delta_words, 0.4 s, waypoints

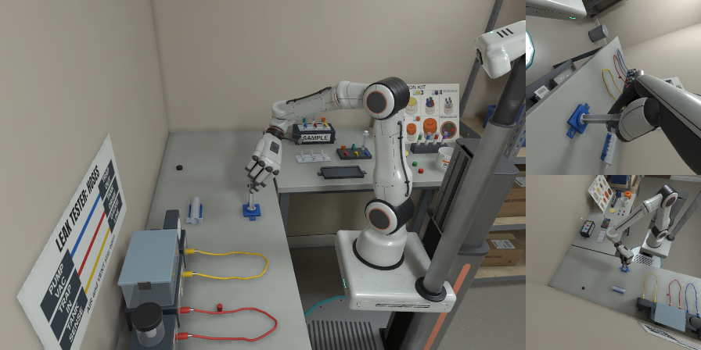R -18 747 1056, -55 83 -11, 12 -5 -99, 0, tips 18 53 174, 24 76 178, 9 64 89, -14 61 80, -31 59 72. Base. Camera 863, 1 55 84, 100 -2 0

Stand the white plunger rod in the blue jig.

R left 2 down 3 away 1 tipaway 0t507533486i507462480m500500500r500500499l501500500 B500500500
